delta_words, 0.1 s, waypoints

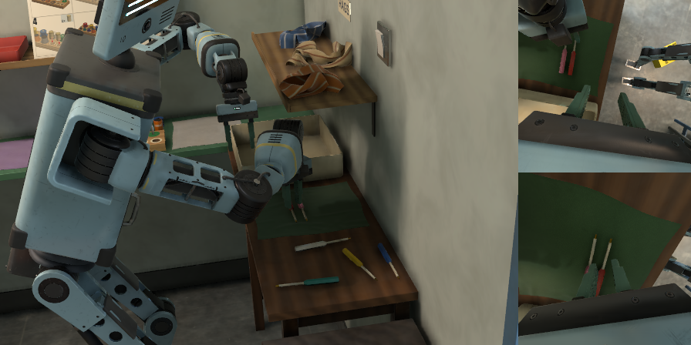R 22 947 1684, 1 100 0, -81 1 -58, 26. L -112 814 1786, 5 95 -31, -99 1 -14, 51. Base. Camera 994, -3 45 89, 100 8 0

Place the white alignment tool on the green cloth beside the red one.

R right 6 up 1 near 26 ccw 13 open 6 L near 1 B500500500
